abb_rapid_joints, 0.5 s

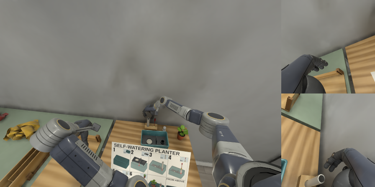R joints 32 69 -93 41 109 -45 -52, 654 -205 157, 0 0 -100, 68 74 0, 39, tips 15 20 124, 24 74 125, 6 74 126, -10 40 66, -21 39 59. L joints -61 54 68 124 -40 -98 -38, 440 169 350, 0 0 -100, -100 0 0, 96, tips 15 12 123, 21 -106 124, 4 -106 125, -13 -107 122, -28 -104 102. Torso joints 739. Base. Camera 120 -20 816, 78 -17 -60, -21 -98 0
T_ROB_R: MoveAbsJ [31.5,69.2,-93.4,40.6,108.6,-44.9,-52.5], vmax, fine, tool0;
T_ROB_R: g_MoveTo 39.0;
T_ROB_R: Set_thumb [14.8,20.0,124.1];
T_ROB_R: Set_index [23.6,73.9,125.4];
T_ROB_R: Set_middle [5.9,74.1,125.5];
T_ROB_R: Set_ring [-9.9,40.0,66.2];
T_ROB_R: Set_little [-21.3,39.1,59.5];
T_ROB_L: MoveAbsJ [-60.8,53.7,67.7,124.4,-39.8,-98.4,-38.0], vmax, fine, tool0;
T_ROB_L: g_MoveTo 96.0;
T_ROB_L: Set_thumb [15.0,12.0,123.1];
T_ROB_L: Set_index [21.1,-105.7,124.2];
T_ROB_L: Set_middle [4.0,-106.2,125.3];
T_ROB_L: Set_ring [-12.5,-106.9,121.5];
T_ROB_L: Set_little [-28.2,-104.4,102.2];
Set_torso [739.4];
Set_base [0.0,0.0,0.0];

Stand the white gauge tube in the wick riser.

T_ROB_R: MoveAbsJ [28.3,64.8,-90.5,33.9,109.0,-43.8,-58.5], vmax, fine, tool0;
T_ROB_R: g_MoveTo 38.6;
T_ROB_R: Set_thumb [15.0,20.0,123.9];
T_ROB_R: Set_index [23.7,74.1,125.4];
T_ROB_R: Set_middle [6.0,73.4,125.5];
T_ROB_R: Set_ring [-9.8,40.1,66.6];
T_ROB_R: Set_little [-20.7,39.2,59.5];
Set_base [-0.2,-0.1,0.0];
